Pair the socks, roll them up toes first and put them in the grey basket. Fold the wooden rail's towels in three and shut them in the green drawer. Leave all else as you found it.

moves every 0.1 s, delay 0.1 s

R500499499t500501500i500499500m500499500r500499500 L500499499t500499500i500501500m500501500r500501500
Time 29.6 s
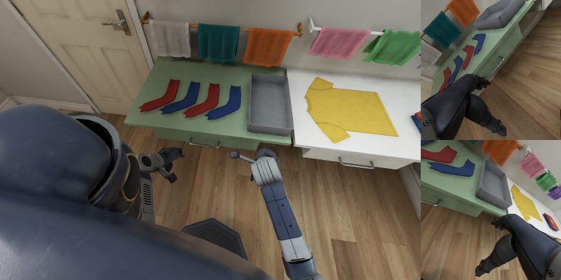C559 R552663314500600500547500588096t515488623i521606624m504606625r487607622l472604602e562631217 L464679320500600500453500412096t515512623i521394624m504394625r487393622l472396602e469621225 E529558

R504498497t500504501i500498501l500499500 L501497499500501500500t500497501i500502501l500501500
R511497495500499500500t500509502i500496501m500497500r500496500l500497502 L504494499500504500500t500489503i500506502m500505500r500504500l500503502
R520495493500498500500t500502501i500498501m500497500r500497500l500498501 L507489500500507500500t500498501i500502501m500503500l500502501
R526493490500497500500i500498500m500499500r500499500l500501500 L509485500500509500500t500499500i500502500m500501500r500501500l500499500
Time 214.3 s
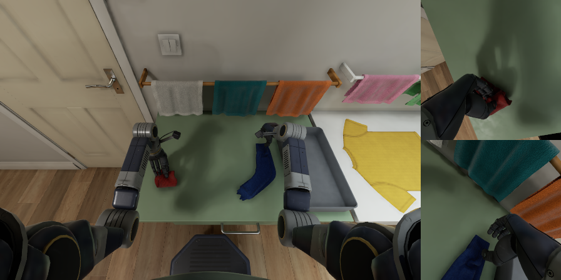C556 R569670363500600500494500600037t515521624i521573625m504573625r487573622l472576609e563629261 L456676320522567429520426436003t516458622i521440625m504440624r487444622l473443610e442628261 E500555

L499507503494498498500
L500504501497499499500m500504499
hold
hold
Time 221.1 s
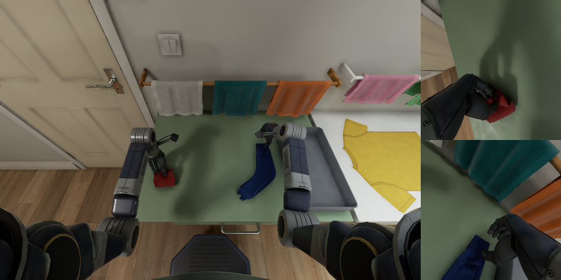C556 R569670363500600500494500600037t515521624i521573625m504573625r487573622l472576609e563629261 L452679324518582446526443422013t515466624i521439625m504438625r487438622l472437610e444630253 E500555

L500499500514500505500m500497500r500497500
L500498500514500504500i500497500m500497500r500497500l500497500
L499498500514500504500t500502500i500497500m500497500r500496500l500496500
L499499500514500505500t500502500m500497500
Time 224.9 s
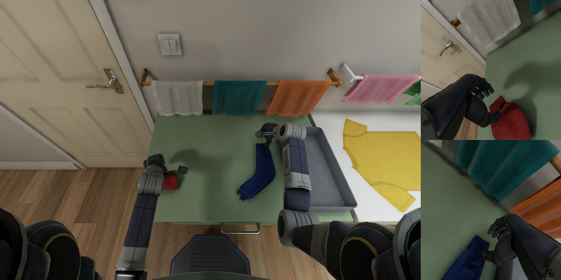C556 R569670363500600500494500600037t515521624i521573625m504573625r487573622l472576609e563629261 L453670324496599513532514406044t515483624i521424625m504424625r487423622l472421610e459628213 E500555

L502500481504503501500
L503501478505504501500t500503500i500497500m500497500r500497500l500497500
L503502478505504501500
L503503479506504501500t500503500i500497500m500497500r500497500l500497500
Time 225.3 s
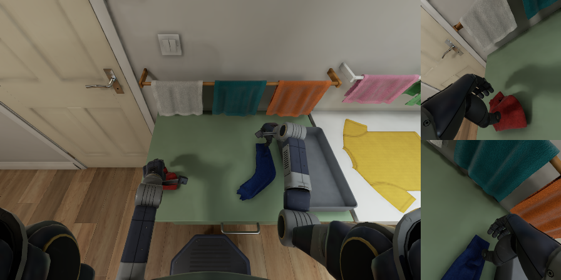C556 R569670363500600500494500600037t515521624i521573625m504573625r487573622l472576609e563629261 L454670317495598518527519406048t515485624i521422625m504422625r487421622l472419610e462624204 E500555

L503504482506505502500
L502505485506505502500t500503500i500496500m500497500r500497500l501497500
L501506490507504502500r500497500
L501506494508503502500i500498500
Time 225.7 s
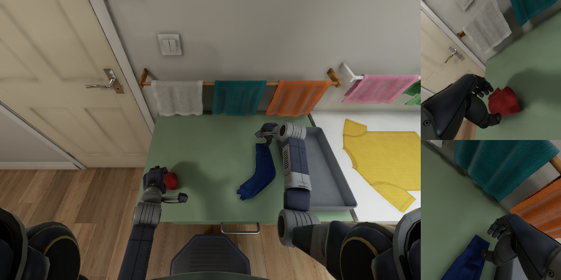C556 R569670363500600500494500600037t515521624i521573625m504573625r487573622l472576609e563629261 L455672309494596528519529406055t515488624i521418625m504418625r487418622l472415610e464616193 E500555

Le515494497
Le516497501
L500500499e514498502
Le513498502
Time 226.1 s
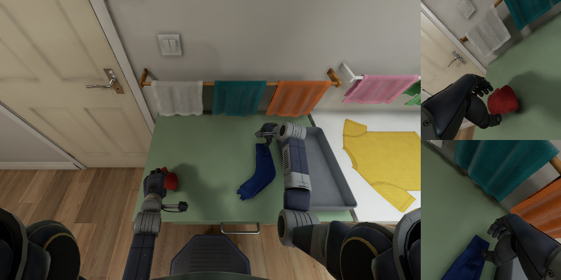C556 R569670363500600500494500600037t515521624i521573625m504573625r487573622l472576609e563629261 L455673309493594534517535408057t515489624i521417625m504417625r487416622l473414610e470614192 E500555

L499500499501500500500t500503500i500498500m500498500r500498500l500498500e512498502
L499505499507500501500e507497499
L500511497513500502500t500503500i500498500m500497500r500498500l500498500
L500513496515500502500t500503500i500498500m500497500r500497500l500498499
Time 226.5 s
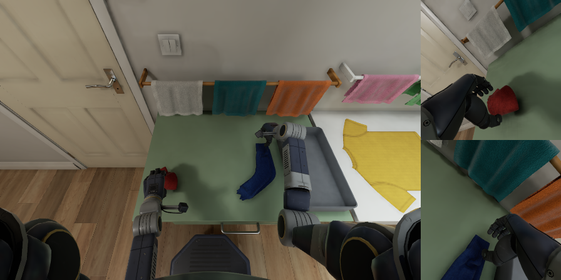C556 R569670363500600500494500600037t515521624i521573625m504573625r487573622l472576609e563629261 L455675309492591540516541410061t515491624i521415625m504415625r487414622l473412610e474613192 E500555

L500512497515500502500t500501500i500499500m500499500r500499500l500499500
L500509498512500502500
L499506499509500502500t500497500i500503500m500503500r500503500l499500500
L499504500506500501500t501495500m500501500r500506500l500506500
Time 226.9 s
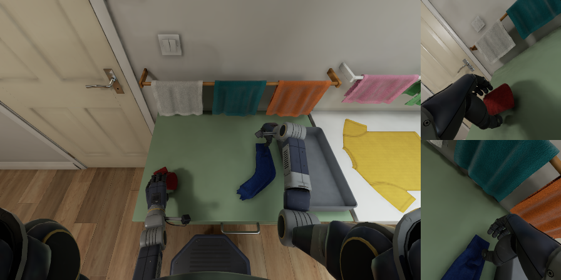C556 R569670363500600500494500600037t515521624i521573625m504573625r487573622l472576609e563629261 L455679309490582556515557419064t515493624i521414625m504414625r487413622l473412609e473614193 E500555

L499503501503500500500t500497500m500502500r500502500l500501500
L499502502502500500500t500497500i500502500r500506500l500505499
L499501502t500491500i500506500m500504500l500504499
L500501502501500500500t501484498i499509499m500506499r500505500l500505500
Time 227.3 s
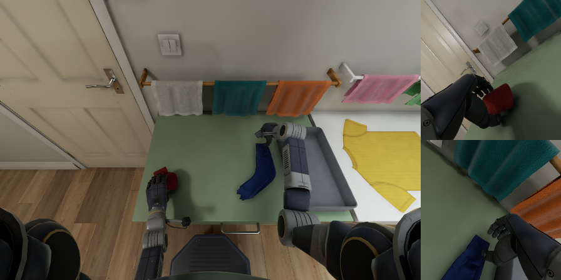C556 R569670363500600500494500600037t515521624i521573625m504573625r487573622l472576609e563629261 L455680310489578562514563423057t515489624i521417625m504416625r487418622l473415610e473615194 E500555

L500501502502500500500t501481497i499510499m500507499r500504500l500503500
L499501502502500500500t501482497i500511499m500509499r500506500l500506500
L499501503502500500500t501484496i500511498m500509499r500507500l500507500
L499501502502500501500t501489497i500510498m500508499r500507500l500507500
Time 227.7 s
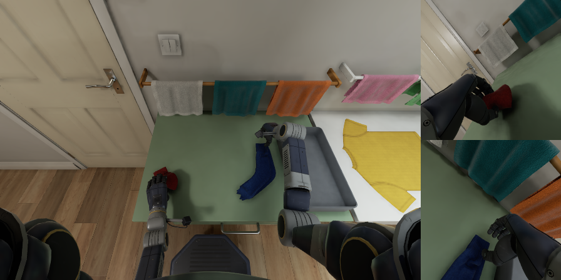C556 R569670363500600500494500600037t515521624i521573625m504573625r487573622l472576609e563629261 L455681311489577563514564425028t516469622i521428624m504424625r487424622l473422609e472616196 E500555

L499501501502500501500t500493498i500508499m500507499r500507500l500507500
L500502500502500500500t500497500m500505500r500506500l500506500
Lt500496500i500505500m500505500r500505500l500505500
L499501499501500500500t500494499i500505499m500505500r500504500l500504500
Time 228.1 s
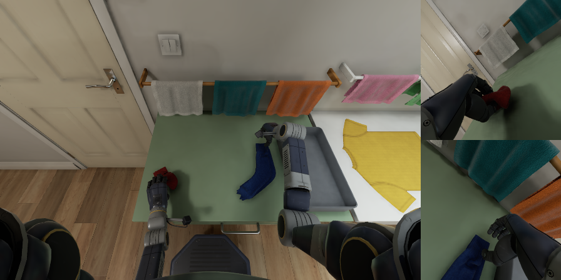C556 R569670363500600500494500600037t515521624i521573625m504573625r487573622l472576609e563629261 L455682312488574566514567427010t516461620i521438624m504433624r487434622l472432609e472617197 E500555

L499501500t500492498i500506499m500505500r500504500l500504500
L500501500502500500500t500491497i500507498m500505499r500504500l500504500
L500501499t500491497i500508498m500505499l500503500
L500502499501500500500t500489496i499509498m500505499r500503500l500503500
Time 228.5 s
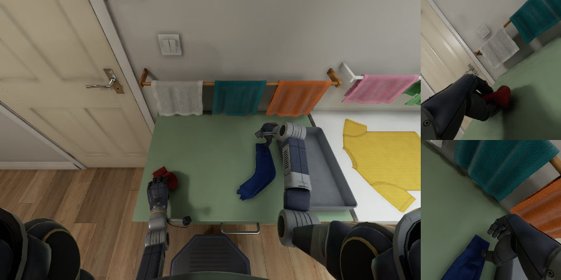C556 R569670363500600500494500600037t515521624i521573625m504573625r487573622l472576609e563629261 L455682312488573567513568428007t517459621i521439624m504437624r487438622l472436609e472618198 E500555

L499501499501500501500
L499501499501500501500t501488495i499510497m501505498r500503499l500502500
L500502499501500500500m501506498l500502500
Lt501487495i500511497
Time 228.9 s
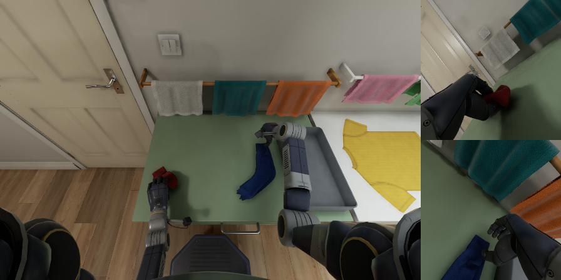C556 R569670363500600500494500600037t515521624i521573625m504573625r487573622l472576609e563629261 L454683312487572568513569429006t517459621i520439625m504438625r487441622l472440609e472618198 E500555

L499500499501500500500
L499500499r500501500l500501500
L500501499501500500500t500486494i500511496m500506498r500502500
Li500512496l500501500
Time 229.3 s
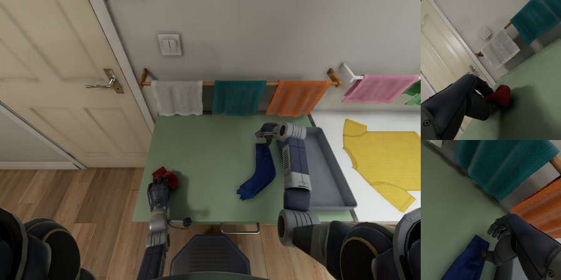C556 R569670363500600500494500600037t515521624i521573625m504573625r487573622l472576609e563629261 L455683312487571569513570430005t517460622i521440625m504439625r487443621l472441609e472618199 E500555

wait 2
Lt500485494l500501500
hold
L499501500
Lm500506498r500501500
hold
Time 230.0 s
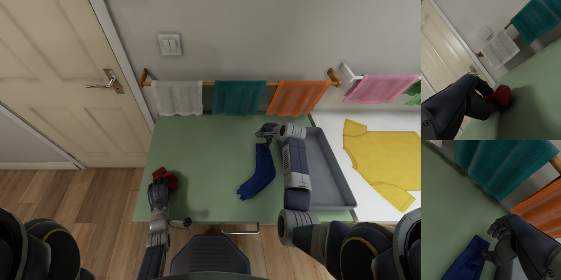C556 R569670363500600500494500600037t515521624i521573625m504573625r487573622l472576609e563629261 L454683312487571570513571431005t517460622i522440625m504440625r487445621l472443609e471619199 E500555

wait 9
L499498500497500499500
L499495501493501499500
L499493501490501499500
L499492502487501498500i499512496
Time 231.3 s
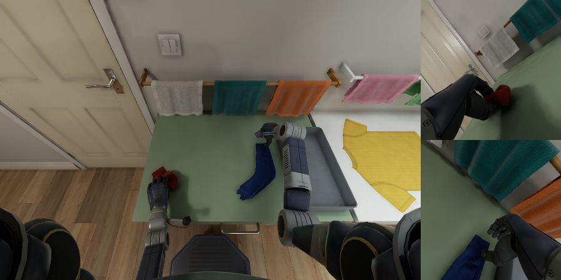C556 R569670363500600500494500600037t515521624i521573625m504573625r487573622l472576609e563629261 L454683312488574566513567427005t517460622i522440625m504440625r487445621l472443609e471618198 E500555

L499490503485501497500t500484494
L498490503484501497500
L498490504484502498500i499512496m501506498r500501500l501501500
L498490504484501498500t500483493
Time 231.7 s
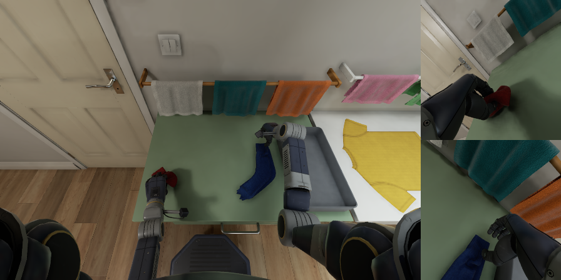C556 R569670363500600500494500600037t515521624i521573625m504573625r487573622l472576609e563629261 L454679313492587548514549414004t517460622i521441625m504440625r487445621l472443609e470617196 E500555

L498491504483500497500i499513496
L498492505483500497500m500506498r500501500l500501500
L498491506483501498500
L497492506483500498500t500482493i499513495m500506498l500501500
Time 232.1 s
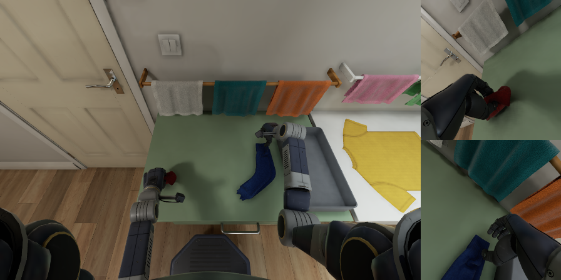C556 R569670363500600500494500600037t515521624i521573625m504573625r487573622l472576609e563629261 L453675315497598522515522404004t517460623i521441626m504441625r487446621l473444609e465623203 E500555

L497493506483500497500r500501500
L497495506483500497500m500506497l500501500
L497497507483500497500t500481492
L497499507483498497500m500506498r500501500
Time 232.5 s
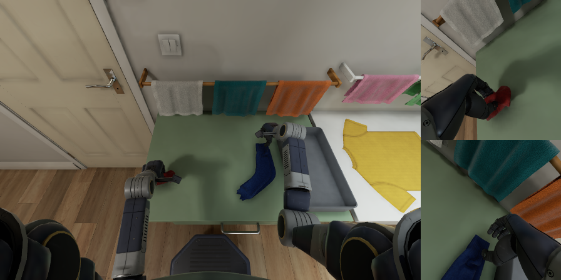C556 R569670363500600500494500600037t515521624i521573625m504573625r487573622l472576609e563629261 L452673317500600500515500401004t517461623i521442625m504442625r487447621l473445609e461628214 E500555

L497500507484497497500
L496500508484497497500
L496500508484497497500
L496500509484496497500t501480492i500513496
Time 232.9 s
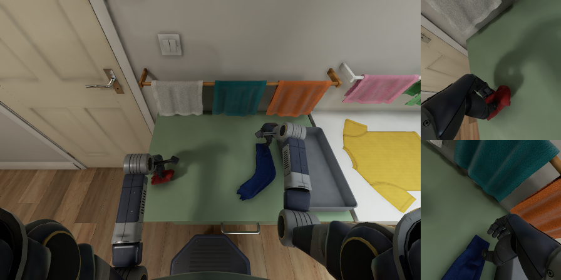C556 R569670363500600500494500600037t515521624i521573625m504573625r487573622l472576609e563629261 L451673320506597475518475405004t517461623i521442625m503443625r487448621l472446609e453632231 E500555

L495501509483496497500
L495501509484497497500m501506498l500501500
L495501508485496496500i498514495r500501500
L496503508485494495500t500479491m501507497
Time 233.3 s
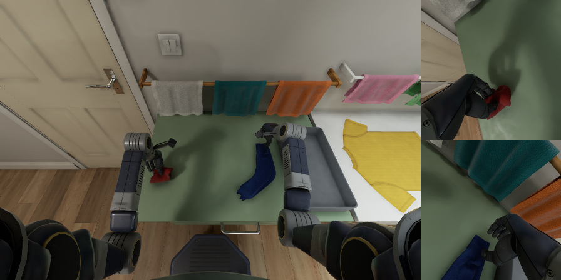C556 R569670363500600500494500600037t515521624i521573625m504573625r487573622l472576609e563629261 L449673323512587452521451415004t517461624i522442626m504443625r487448621l472446609e445631249 E500555

L495505508485494495500l500501500
L495507508486494496500
L496508508487494496500
L496509507488495496500
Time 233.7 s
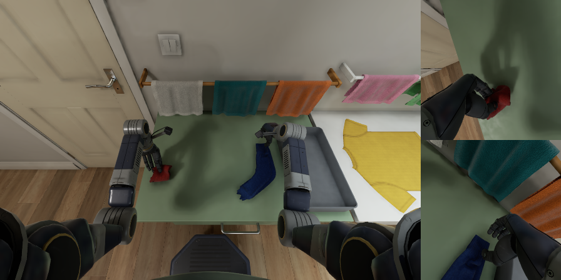C556 R569670363500600500494500600037t515521624i521573625m504573625r487573622l472576609e563629261 L448675326523573435524431431003t517462624i520443626m504443625r487449621l472447609e441627263 E500555

L496508505491496496500
L498507503494497497500
L499504501497498499500
hold
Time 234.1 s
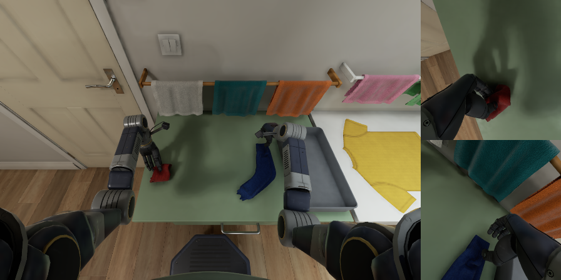C556 R569670363500600500494500600037t515521624i521573625m504573625r487573622l472576609e563629260 L447678329532560427524420445003t517462624i520443626m504444625r487449621l472447609e439621274 E500555

hold
hold
hold
hold
